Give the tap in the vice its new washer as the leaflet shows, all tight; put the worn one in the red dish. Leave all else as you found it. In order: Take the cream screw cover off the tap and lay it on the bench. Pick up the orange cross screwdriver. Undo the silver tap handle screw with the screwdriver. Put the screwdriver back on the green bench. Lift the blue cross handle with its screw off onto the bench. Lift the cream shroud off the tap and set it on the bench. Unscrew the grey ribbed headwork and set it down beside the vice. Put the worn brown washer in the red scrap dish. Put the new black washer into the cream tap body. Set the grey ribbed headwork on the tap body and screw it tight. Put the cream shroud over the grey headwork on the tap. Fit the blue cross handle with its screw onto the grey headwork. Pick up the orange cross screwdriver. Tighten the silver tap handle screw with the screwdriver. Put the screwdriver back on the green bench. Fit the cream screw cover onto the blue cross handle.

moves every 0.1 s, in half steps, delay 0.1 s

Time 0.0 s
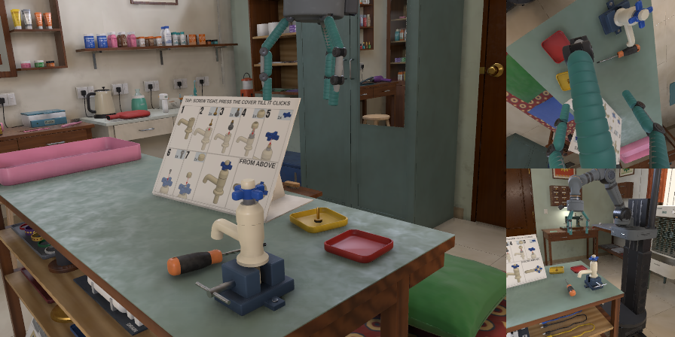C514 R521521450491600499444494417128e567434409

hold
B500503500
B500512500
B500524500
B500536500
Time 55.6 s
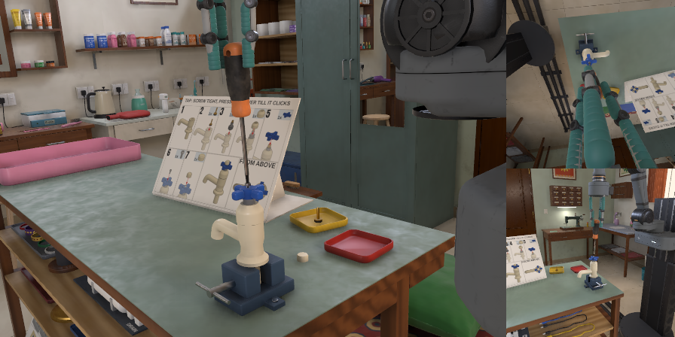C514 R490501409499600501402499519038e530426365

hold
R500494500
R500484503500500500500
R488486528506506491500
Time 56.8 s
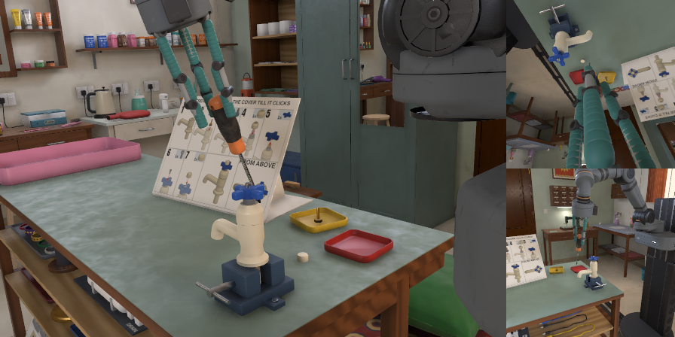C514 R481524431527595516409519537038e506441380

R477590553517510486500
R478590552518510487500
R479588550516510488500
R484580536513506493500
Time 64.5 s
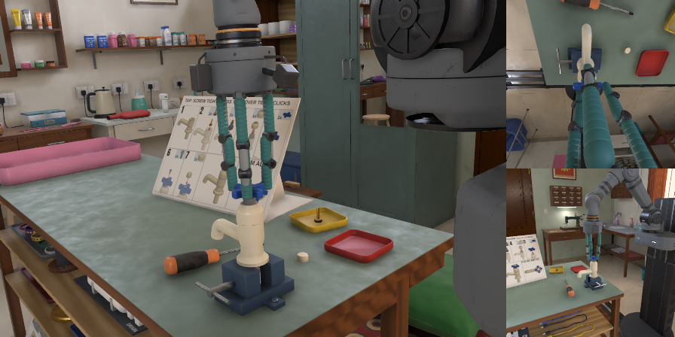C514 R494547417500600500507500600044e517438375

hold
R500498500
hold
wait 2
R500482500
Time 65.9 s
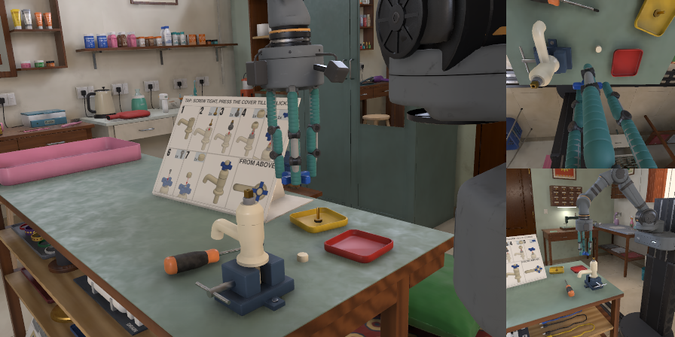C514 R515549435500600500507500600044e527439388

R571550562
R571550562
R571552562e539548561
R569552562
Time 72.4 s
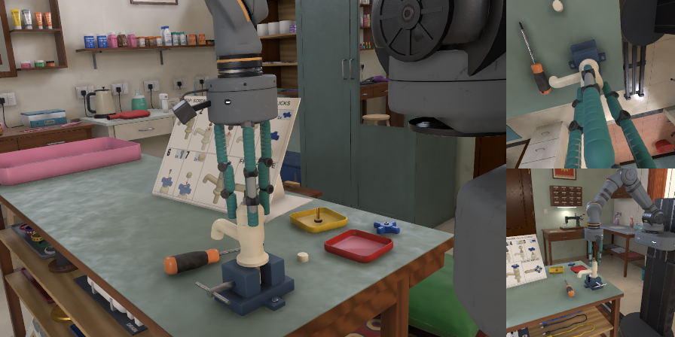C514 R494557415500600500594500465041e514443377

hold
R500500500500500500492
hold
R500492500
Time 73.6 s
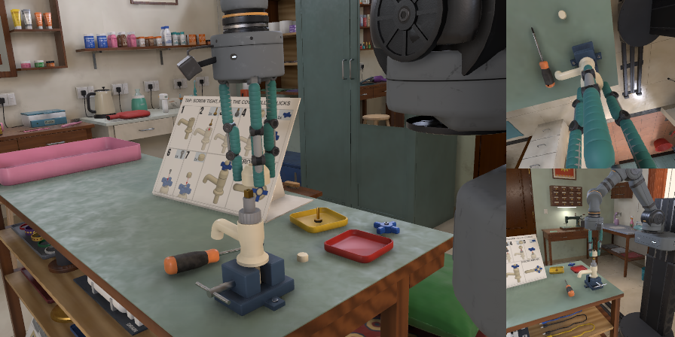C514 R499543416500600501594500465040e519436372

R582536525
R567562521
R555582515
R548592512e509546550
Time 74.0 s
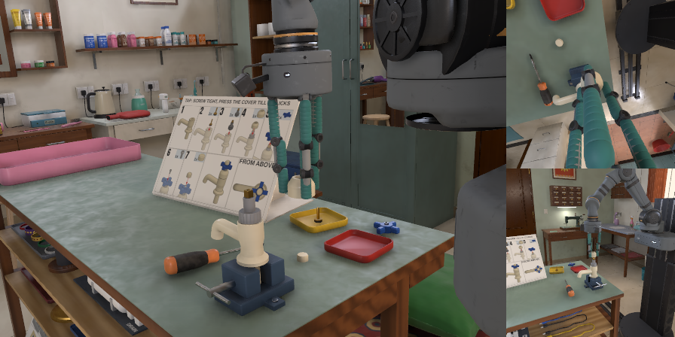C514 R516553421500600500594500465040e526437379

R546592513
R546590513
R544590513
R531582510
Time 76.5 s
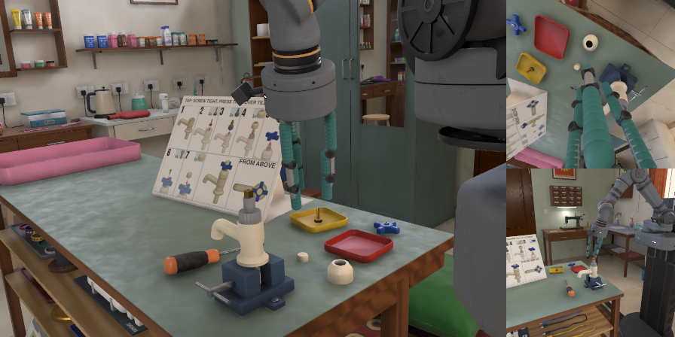C514 R516551422506596526525524406044e524439362

R417470476473588524500
R417500473468578518500
R429526477473562510500
R455540485483540504500
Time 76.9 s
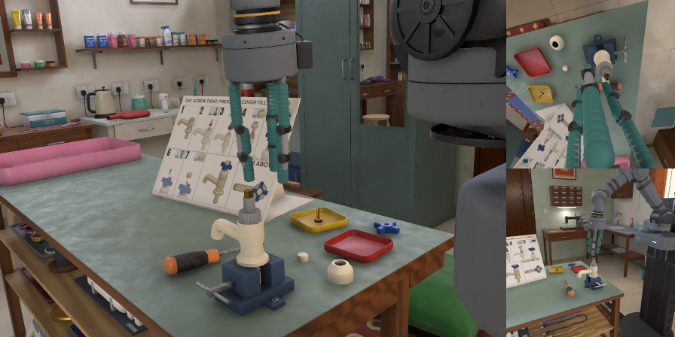C514 R500543417502600508461508408044e519439365

R480544492492516503500
R495532496
R500514500
R500504500501500502500
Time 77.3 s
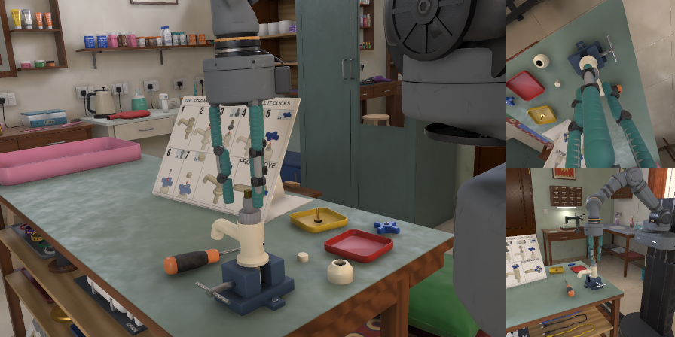C514 R494551415500600499445500417044e515444371

R500500500
hold
R500508500
R500522500
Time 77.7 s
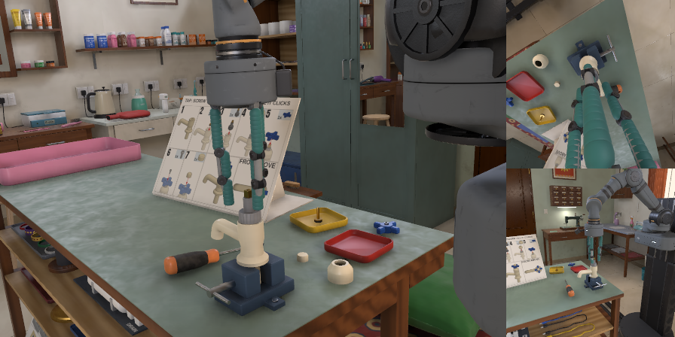C514 R494551415500600500445500417044e515444371

R499528498
R500526497
R502518499
hold
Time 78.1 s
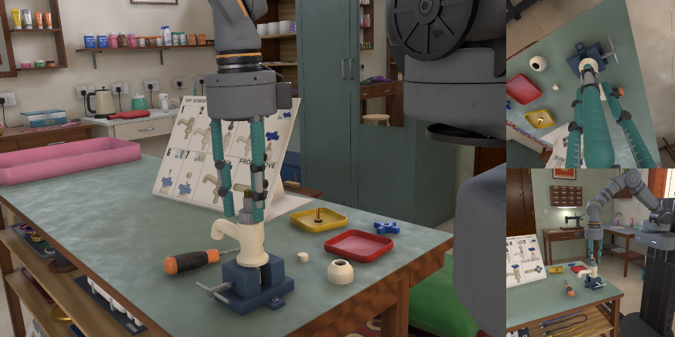C514 R494556415500600500445500417044e514447372

hold
R498498501500500500478
hold
R500500500
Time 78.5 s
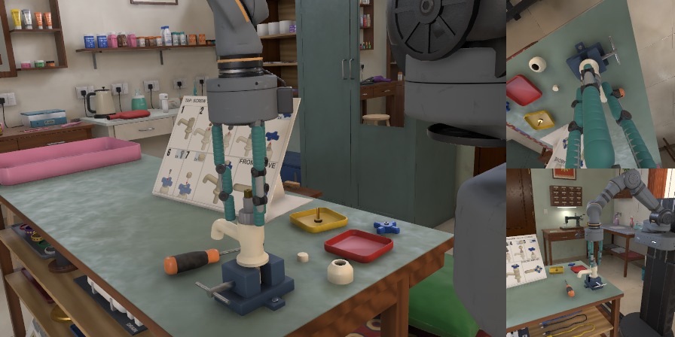C514 R494557414500600500445500417044e514447372

hold
hold
hold
hold
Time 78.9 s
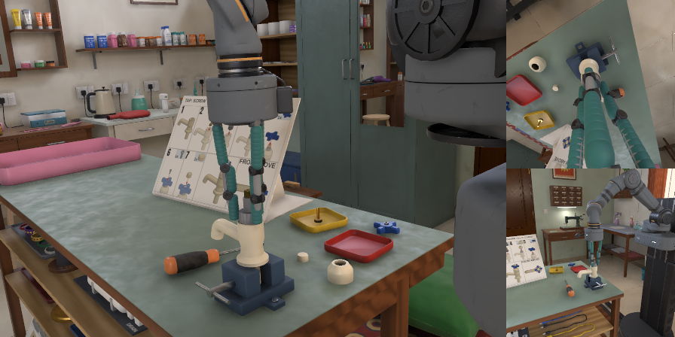C514 R494557415500600500445500417031e514447372

hold
hold
R500500500500470500500
R500500500500422500500
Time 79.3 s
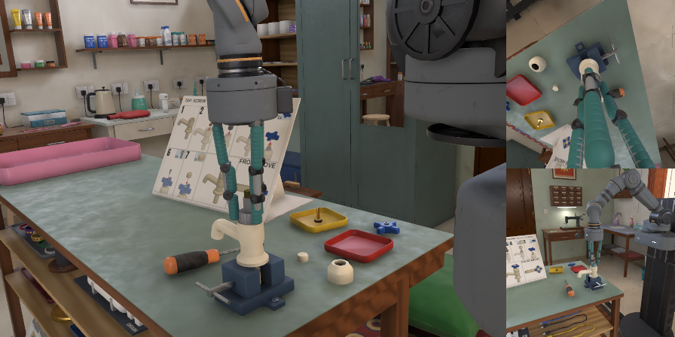C514 R494557415500600500445500417030e514447372

R500500500500390500500e498500501
R500500500500380500500
R500500500498380501500
R500500500498380501500
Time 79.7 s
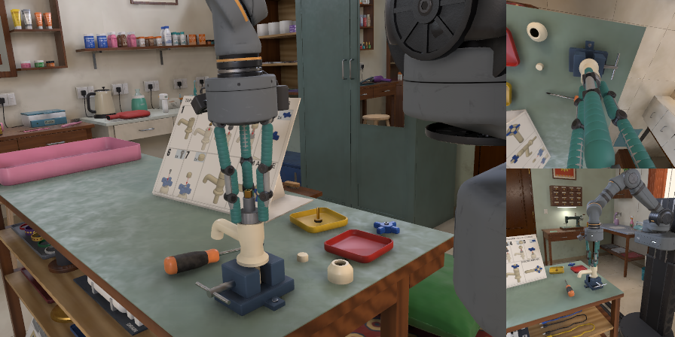C514 R494557415500600500513500401030e514447373

R500500500498382501500
R500500500498382501500
R500500500498382501500
R500500500498382501500
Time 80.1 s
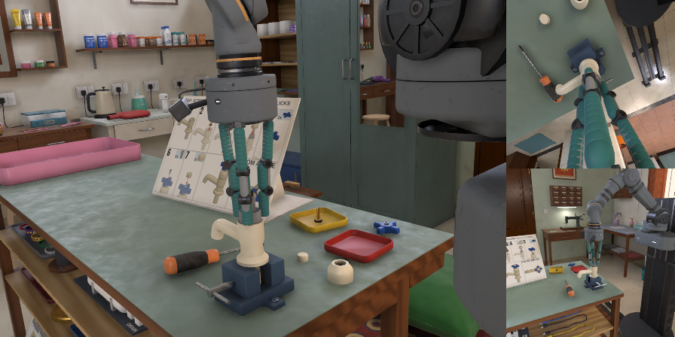C514 R494557415500600501585500448030e514445374

R500500500497382500500
R500500500497382500500
R500500500497382500500
R500500500497382500500e500498507
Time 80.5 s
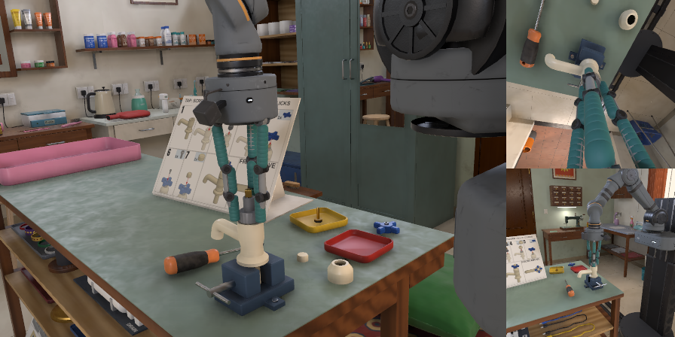C514 R494557415500600501594500533030e514443376

R500500500497382500500
R500500500497382500500
R500500500497382500500
R500500500499382498500
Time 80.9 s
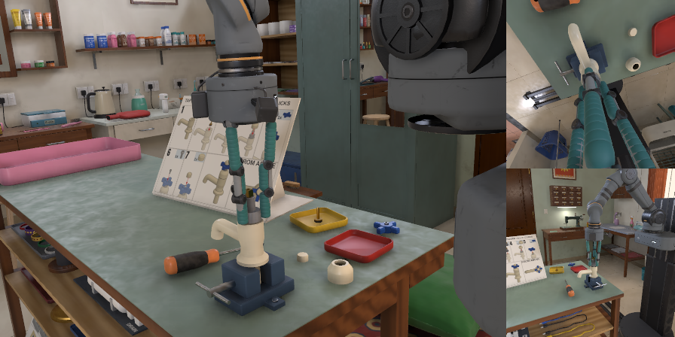C514 R494557415500600501534499594030e514441377

R500500500499382498500
R500500500499382498500
R500500500499380498500
R500500500499382498500
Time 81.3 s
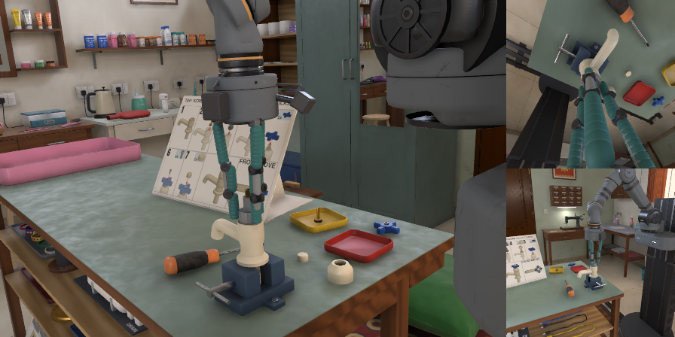C514 R494557415499600501448499585030e515440380

R500500500499414498500e500500503
R500500500499460498500
hold
hold
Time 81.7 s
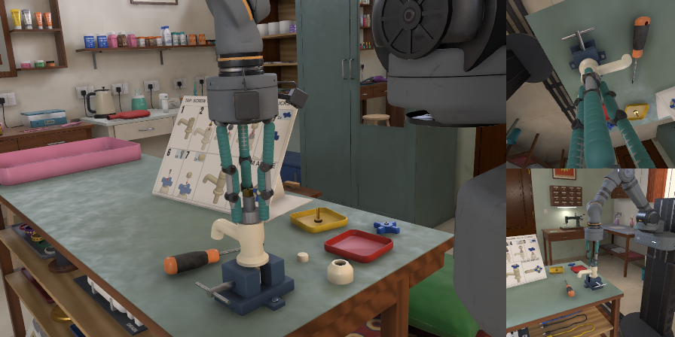C514 R494557415499600500408499540030e515439381

R500500500499500498511
hold
hold
hold
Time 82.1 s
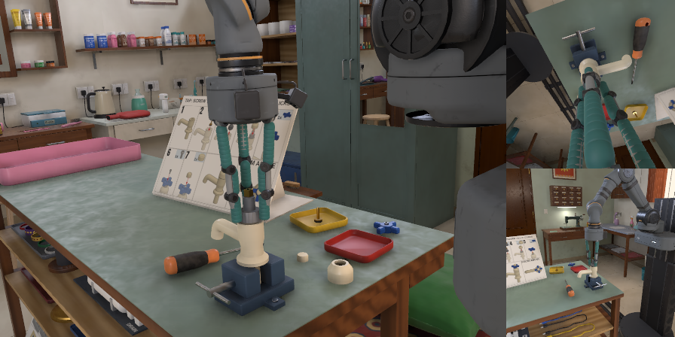C514 R494557415500600500408500539035e515439381

hold
R500500500500532500500
R500500500500580500500
R500500500502608499500
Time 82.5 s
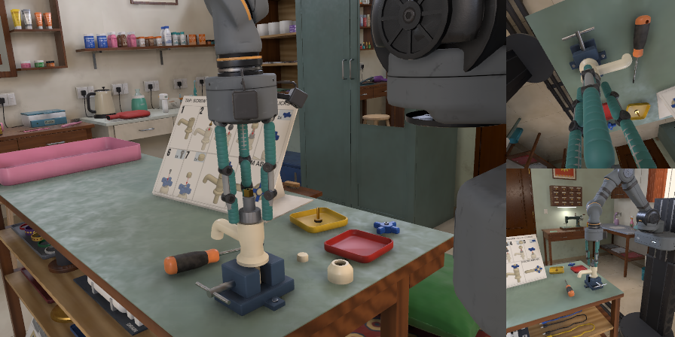C514 R494557415500600500412500547042e515440381

R500500500502618499500
R500500500502618499500
R500500500500618500500
R502500499500618500500
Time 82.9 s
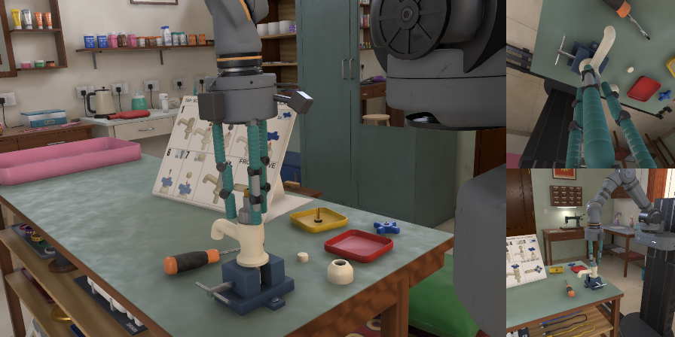C514 R494557415500600500477500597041e514441379

R500500500502618499500
R500500500502618499500e497510485
R500500500502618499500
R500500500502618499500
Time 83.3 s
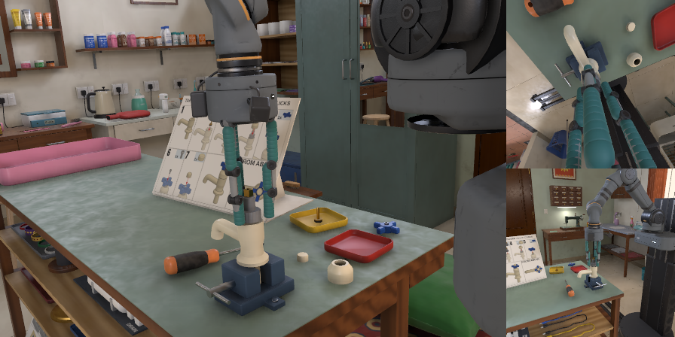C514 R494557415500600500561500579041e514442377

R500500500500618500500
R500500500500618500500
R500500500502618499500
R500500500502618499500
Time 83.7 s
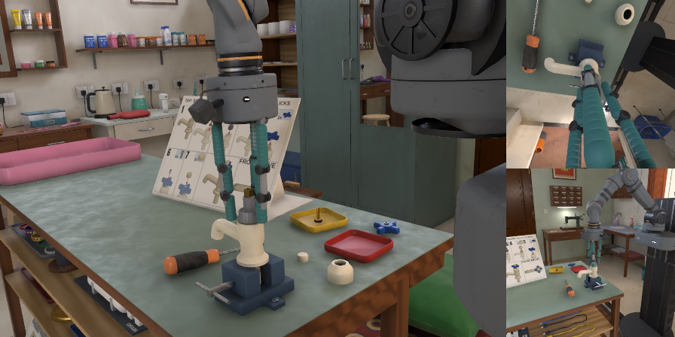C514 R494557415500600499600500502041e514444376

R499500498502618499500
R500500500502618499500
R498500501502618499500
R500500500500618500500
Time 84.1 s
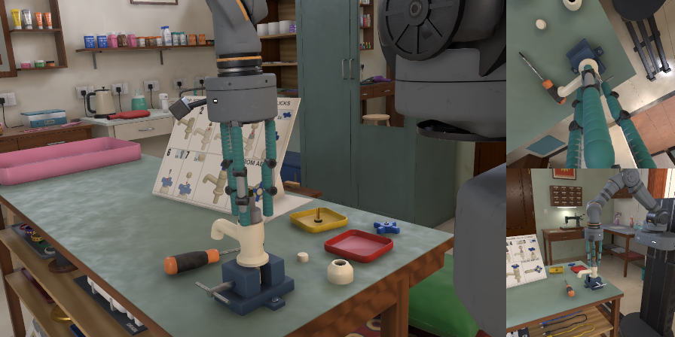C514 R494557415500600500564500423041e514445374

R500500500502618499500
R500500500502618499500e501510487
R499500498502618499500
R500500500502588499500
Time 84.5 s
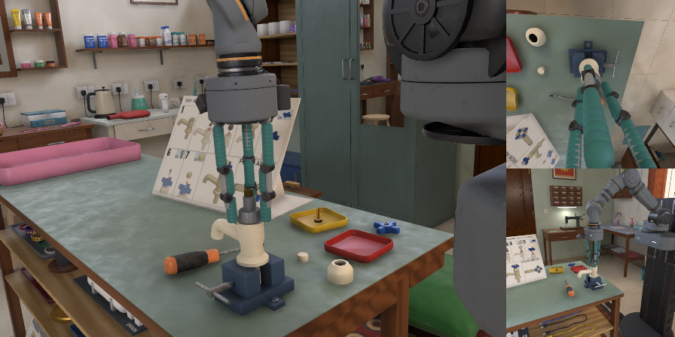C514 R494557415500600500481500402042e514447373

R501500502500538500500
R500500500500508500500
R500500500
R500500500500500500481
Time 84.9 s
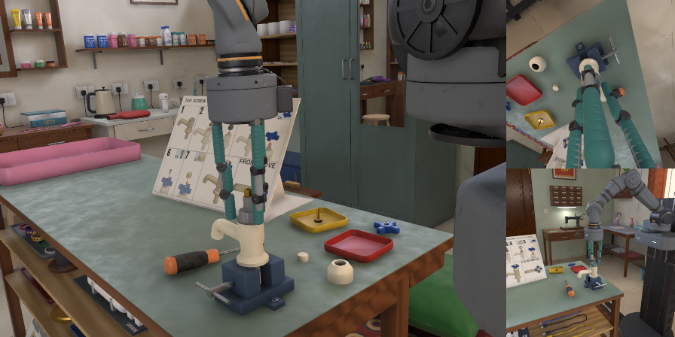C514 R494557415500600500444500417042e514447372

R500500500
hold
hold
hold
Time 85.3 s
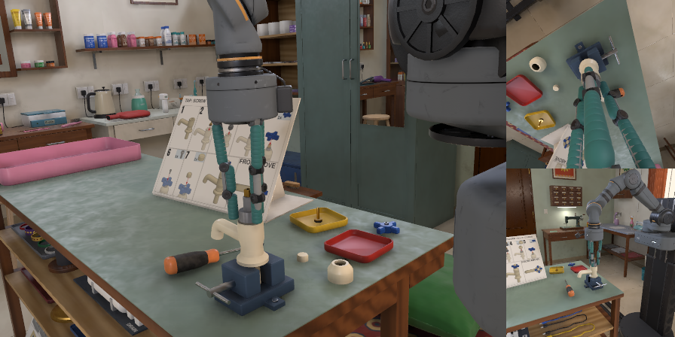C514 R494557415500600500444500417032e514447372

hold
hold
hold
R500500500500498500500
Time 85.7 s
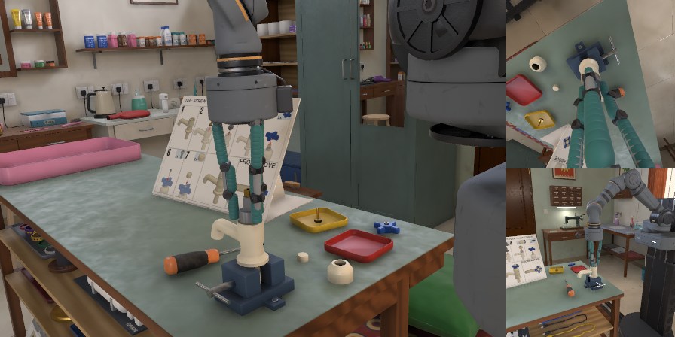C514 R494557415500600500444500417031e514447372

R500500500500468500500
R500500500500422500500
R500500500500392500500
R500500500498384501500
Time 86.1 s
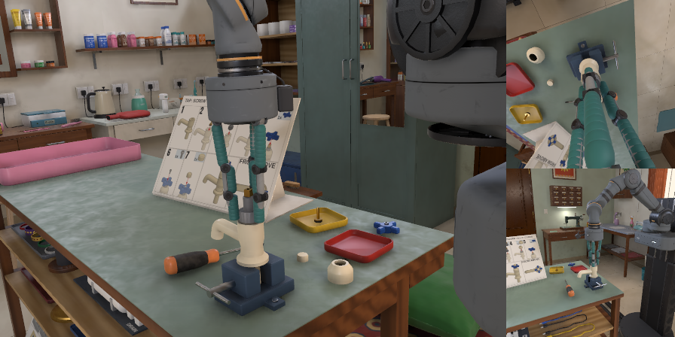C514 R494557415500600500470500405031e514447372

R500500500498382501500
R500500500498382501500
R500500500498382501500
R500500500498382501500e501500502
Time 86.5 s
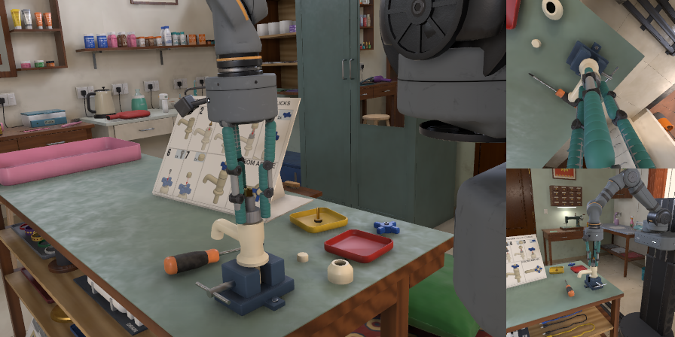C514 R494557415500600500554500416031e514445374

R500500500498382501500
R500500500498382501500
R500500500498382501500
R500500500500382500500
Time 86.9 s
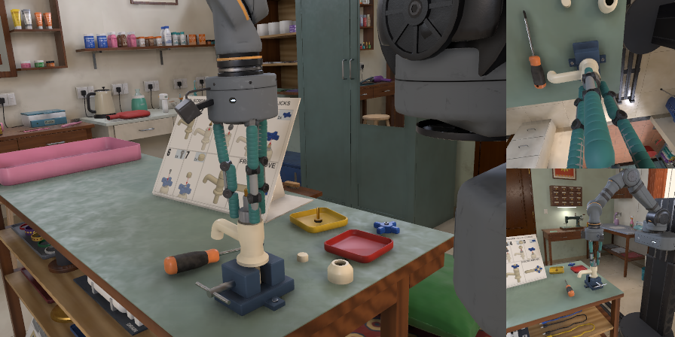C514 R494557415500600500599500489031e514444375

R500500500499382498500
R500500500497380500500
R500500500498382501500
R500500500500382500500
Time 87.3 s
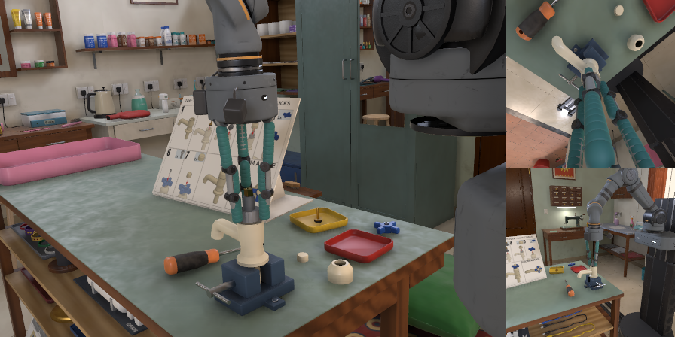C514 R494557415500600500571500571031e514442376

R500500500499382498500
R500498500497382500500
R500498500498382501500
R500500500500382500500
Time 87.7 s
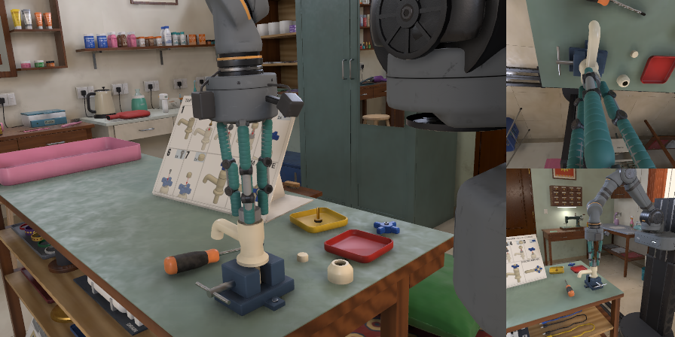C514 R494557415500600500490500599031e514441379

R500498500500380500500
R500498500500382500500e501498504
R500498500500414500500
R500500500500460500500
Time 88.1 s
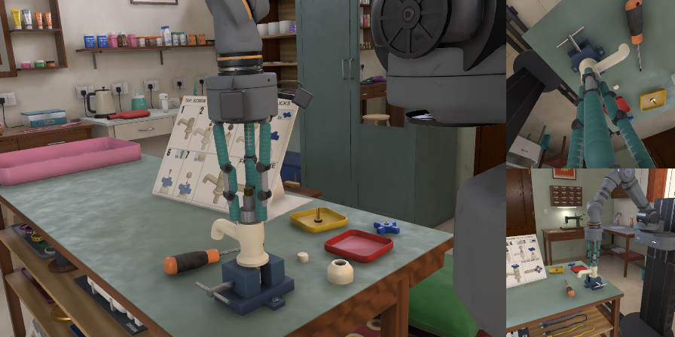C514 R494557415500600500416500555031e515439380

hold
hold
R500500500500500500510
hold
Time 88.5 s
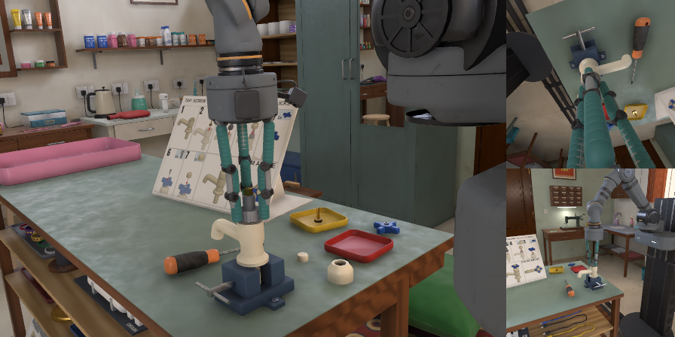C514 R494557415500600500408500539031e515439380

hold
hold
R502500499500512500500
R500500500500554500500
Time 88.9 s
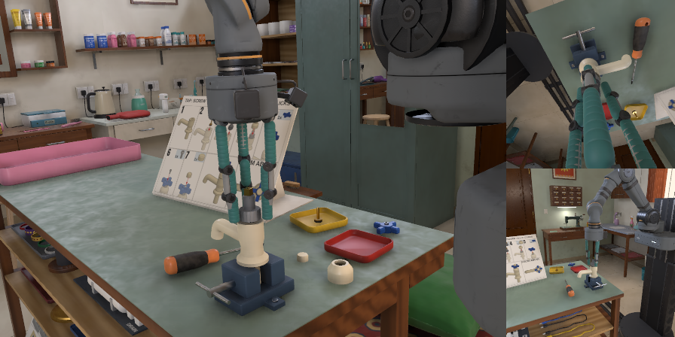C514 R494557415500600500408500539041e515439380

R500500500500598500500
R500500500500616500500
R500500500500618500500
R500500500500618500500
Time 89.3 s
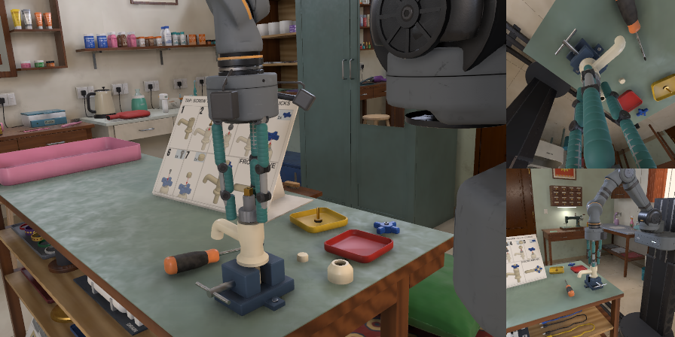C514 R494557415500600500447500585041e515440379

R500500500499618498500
R500500500500618497500
R498500501502618499500e497510485
R499500498502618499500
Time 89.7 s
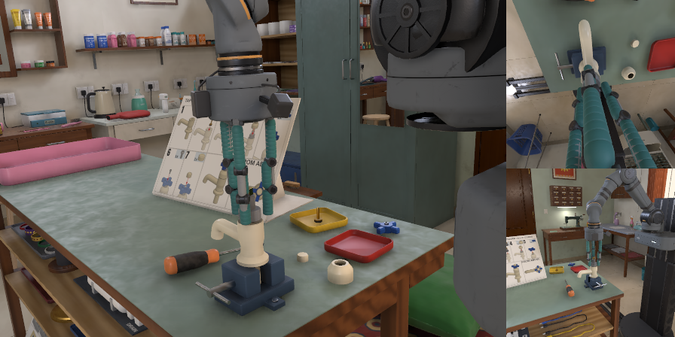C514 R494557415500600500532500595041e514441378

R500500497502618499500
R500500500502618499500
R500500503501618502500
R500500500501618502500
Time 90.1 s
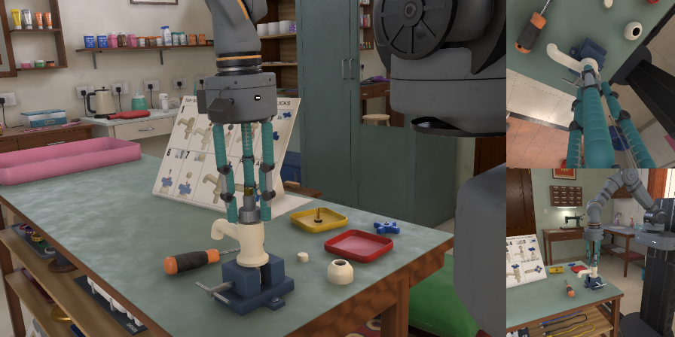C514 R494557414501600500594500534041e514443376

R502500499502618499500
R500500500500618497500
R498500501500618500500
R498500501502618499500
